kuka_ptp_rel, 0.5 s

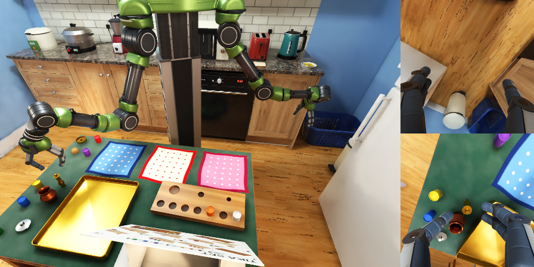R joints 56 22 106 -17 -92 -159, 350 -675 927, 0 1 -100, -11 99 1, 51, tips 0 -34 145, 12 34 147, -12 34 147. L joints 65 32 64 -38 -110 -74, 253 739 773, 0 0 -100, -100 0 0, 126, tips 0 75 145, 12 -74 147, -12 -74 147. Torso joints 561. Base. Camera 1066 -264 1534, -74 25 -63, 32 95 0

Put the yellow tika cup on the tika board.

R: PTP_REL {A1 3.54, A2 4.54, A3 -10.11, A4 -0.01, A5 5.38, A6 1.48}
R: GRIP(51.9)
